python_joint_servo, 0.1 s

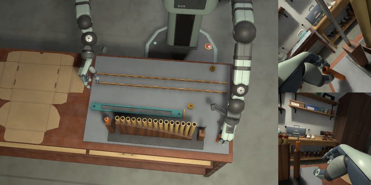R joints 102 94 81 115 27 19 -34, 542 -406 225, 58 44 -68, 76 -59 27, 19, tips 13 17 105, 13 62 105, 5 36 62, -8 34 55. L joints 115 0 -2 61 -6 -17 5, 705 183 108, 0 -8 -100, -100 1 0, 18, tips 13 -24 104, 20 -54 105, 5 -54 105, -8 -34 55. Torso joints 679. Base. Camera 1066 -74 1664, -33 -8 -94, -10 99 -5
right.servo_j([1.776, 1.636, 1.420, 2.003, 0.473, 0.339, -0.589])
right.gripper.move(0.019)
right.move_thumb(0.013, 0.017, 0.105)
right.move_index(0.013, 0.062, 0.105)
right.move_middle(0.005, 0.036, 0.062)
right.move_ring(-0.008, 0.034, 0.055)
left.servo_j([2.013, -0.005, -0.037, 1.068, -0.111, -0.288, 0.091])
left.gripper.move(0.018)
left.move_thumb(0.013, -0.024, 0.104)
left.move_index(0.020, -0.054, 0.105)
left.move_middle(0.005, -0.054, 0.105)
left.move_ring(-0.008, -0.034, 0.055)
torso.move(0.679)
base.move(0.000, 0.000, 0.000)

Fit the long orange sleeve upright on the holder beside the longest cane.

right.move_ring(-0.008, 0.034, 0.056)
left.gripper.move(0.009)
left.move_thumb(0.013, -0.028, 0.104)
left.move_index(0.020, -0.048, 0.105)
left.move_middle(0.005, -0.049, 0.105)
left.move_ring(-0.008, -0.034, 0.054)
